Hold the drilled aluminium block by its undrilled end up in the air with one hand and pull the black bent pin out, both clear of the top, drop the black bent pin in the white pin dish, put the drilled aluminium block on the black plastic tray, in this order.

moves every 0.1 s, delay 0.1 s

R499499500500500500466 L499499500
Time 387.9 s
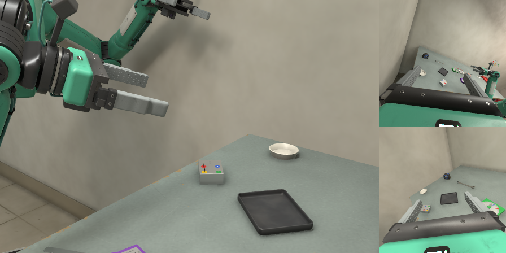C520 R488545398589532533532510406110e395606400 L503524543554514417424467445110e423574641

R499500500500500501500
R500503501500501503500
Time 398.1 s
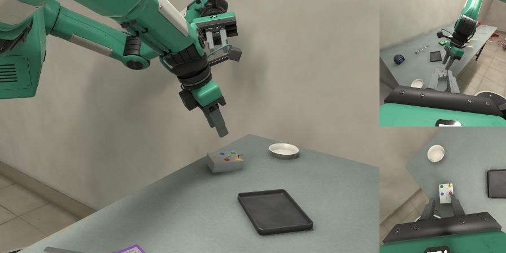C520 R517583465537589527539512408040e461495374 L519546502503543410402518505020e455564608

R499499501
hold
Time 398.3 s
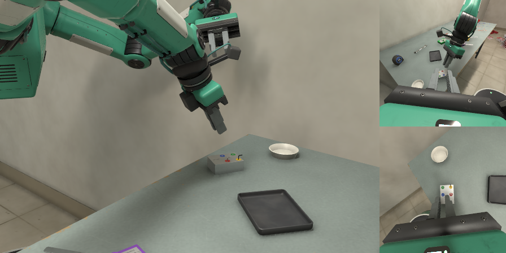C520 R518583465538588528543510411002e460496374 L520547500502545411402519507020e456563606

R498499501500500500540
R498502500499501501540
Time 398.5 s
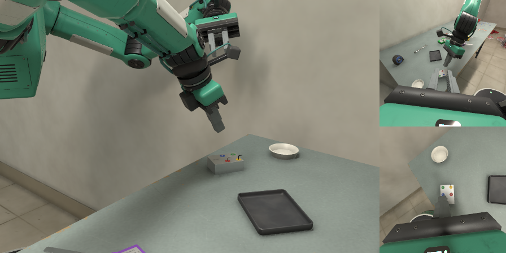C520 R518583466538588528543510410000e460496374 L520546501502545411402519507020e456563606

R497505499497502502540
R496511499495503504540 L499499500
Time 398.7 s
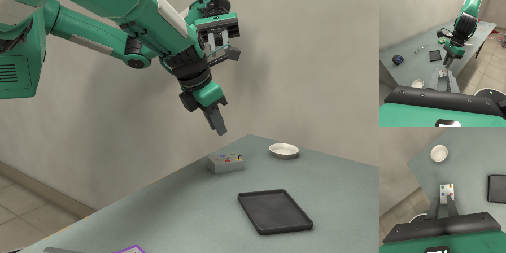C520 R517584465536589526542509410040e462495375 L520546500502545411402519507020e456563606

R495516499494504505536
R494519498493505506500
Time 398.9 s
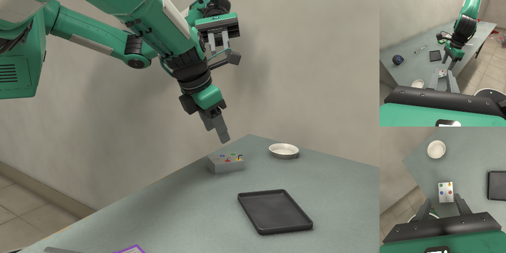C520 R517587465534591522540507409071e463494377 L520546500502545411402519507020e456563606

R493519497492505507500
R495521498493504506500
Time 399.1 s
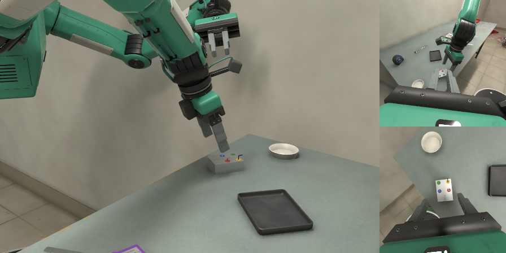C520 R515592464530594516536504407076e468492381 L520546500502545411402519507020e456562606

R498523499495504505500
R500521500497502503500
